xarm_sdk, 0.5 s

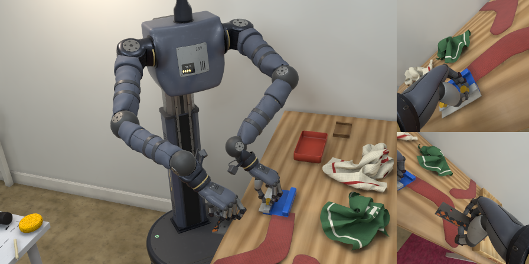R 720 -159 144, 5 5 -100, 69 72 8, 20, tips 16 22 107, 17 70 108, 6 45 63, -10 43 56, -22 42 51. L 579 62 41, 4 4 -100, -70 -71 -6, 10, tips 15 -33 124, 24 -57 126, 6 -59 125, -10 -43 56, -22 -42 50. Camera 1695 -594 1025, -82 31 -48, 39 92 -7
right.set_servo_cartesian([719.7, -158.7, 143.9, 175.7, 0.1, 136.1])
right.set_gripper_position(181)
right.move_thumb(16.2, 21.8, 107.0)
right.move_index(17.0, 69.9, 108.3)
right.move_middle(6.3, 44.6, 63.2)
right.move_ring(-10.4, 43.4, 55.5)
right.move_little(-22.1, 41.8, 50.7)
left.set_servo_cartesian([579.0, 61.7, 40.7, -176.8, 0.1, -44.7])
left.set_gripper_position(91)
left.move_thumb(15.2, -32.7, 124.0)
left.move_index(23.7, -56.7, 125.9)
left.move_middle(6.3, -59.2, 125.2)
left.move_ring(-10.0, -43.4, 55.7)
left.move_little(-21.8, -41.8, 50.4)

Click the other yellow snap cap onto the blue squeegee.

right.set_servo_cartesian([719.7, -158.6, 143.9, 175.7, 0.1, 136.1])
right.set_gripper_position(47)
right.move_thumb(14.2, 24.8, 105.0)
right.move_index(17.9, 64.1, 105.7)
right.move_middle(6.4, 44.6, 63.1)
right.move_ring(-10.6, 43.7, 55.4)
right.move_little(-21.7, 41.8, 50.6)
left.set_servo_cartesian([579.3, 61.6, 38.9, -176.8, 0.1, -44.7])
left.set_gripper_position(138)
left.move_thumb(15.0, -29.1, 124.3)
left.move_index(23.9, -59.7, 125.9)
left.move_middle(6.4, -62.2, 125.4)
left.move_ring(-10.1, -43.7, 55.6)
left.move_little(-21.2, -41.4, 50.7)
